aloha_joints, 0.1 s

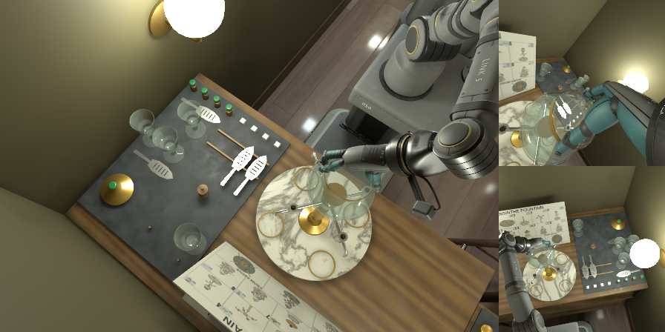R joints -40 19 -32 75 -26 85 86, 503 19 420, 0 1 -100, 27 -96 -1, 81, tips 13 -13 102, 17 89 104, 3 87 106. Torso joints 586. Base. Camera 779 0 1044, -27 -21 -94, -60 80 0
[-0.705, 0.336, -0.565, 1.316, -0.458, 1.479, 1.498, 1.00, 0.013, -0.013, 0.102, 0.017, 0.089, 0.104, 0.003, 0.087, 0.106, 0.586, 0.000, 0.000, 0.000]

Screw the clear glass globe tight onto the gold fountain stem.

[-0.596, 0.618, -0.614, 0.949, -0.288, 1.850, 1.794, 0.91, 0.014, 0.001, 0.106, 0.017, 0.082, 0.106, 0.004, 0.083, 0.106, 0.586, 0.000, 0.000, 0.000]
